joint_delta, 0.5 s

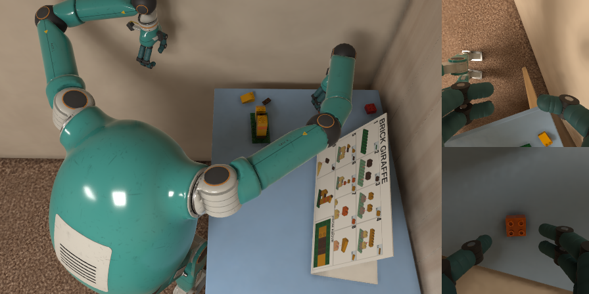R joints 104 54 -73 49 92 -87 -125, 668 -317 69, 0 0 -100, -79 61 0, 56, tips 0 -37 145, 12 36 147, -12 36 146. L joints 102 80 -53 117 -76 101 67, 441 238 200, -1 0 -100, 100 6 -1, 45, tips 0 32 129, 12 -30 130, -12 -30 130. Torso joints 387. Base. Camera -273 -475 1253, 43 28 -86, 52 -85 -2

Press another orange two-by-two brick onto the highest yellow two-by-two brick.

R476487503490491524498489t500505500i500495500m500495500 L500500500500500500500501t500501500i500500500m500500500 B500500500
